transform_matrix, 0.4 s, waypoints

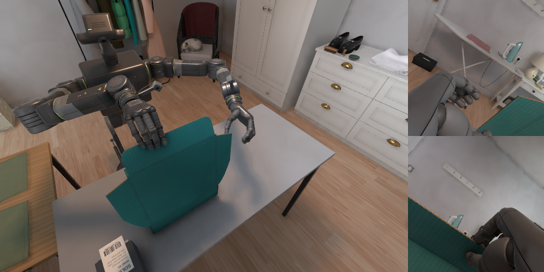R 712 -41 412, 76 1 -65, 65 1 76, 3, tips 15 35 124, 22 53 126, 4 52 124, -13 49 123, -28 54 110. L 710 234 279, 44 -83 -34, -88 -47 0, 52, tips 15 -13 124, 21 -80 125, 4 -80 125, -13 -81 121, -28 -83 109. Base. Camera 1069 -138 782, -59 38 -71, 56 83 -1
right matrix: -0.011 0.651 0.759 0.712 1.000 0.010 0.005 -0.041 -0.004 0.759 -0.651 0.412; gripper: 0.003; thumb: 0.015 0.035 0.124; index: 0.022 0.053 0.126; middle: 0.004 0.052 0.124; ring: -0.013 0.049 0.123; little: -0.028 0.054 0.110
left matrix: 0.159 -0.882 0.443 0.710 -0.301 -0.471 -0.829 0.234 0.940 -0.002 -0.341 0.279; gripper: 0.052; thumb: 0.015 -0.013 0.124; index: 0.021 -0.080 0.125; middle: 0.004 -0.080 0.125; ring: -0.013 -0.081 0.121; little: -0.028 -0.083 0.109
base: 0.000 0.000 0.000

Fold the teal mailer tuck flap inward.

right matrix: -0.010 0.679 0.734 0.716 1.000 0.010 0.004 -0.042 -0.004 0.734 -0.679 0.413; gripper: 0.000; thumb: 0.017 0.050 0.120; index: 0.021 0.046 0.123; ring: -0.012 0.045 0.121; little: -0.028 0.052 0.109
left matrix: 0.160 -0.882 0.443 0.711 -0.301 -0.471 -0.829 0.234 0.940 -0.001 -0.341 0.278; index: 0.021 -0.080 0.126; middle: 0.004 -0.081 0.125; little: -0.028 -0.083 0.110
